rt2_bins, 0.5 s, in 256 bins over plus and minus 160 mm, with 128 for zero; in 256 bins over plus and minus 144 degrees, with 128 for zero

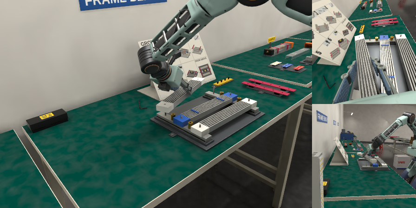R 639 69 922, 25 -74 -63, -94 -33 2, 49. Base. Camera -24 723 1302, 71 -56 -43, -63 -77 -5

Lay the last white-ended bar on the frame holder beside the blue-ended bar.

0 135 86 114 128 128 113 184 128 128 128
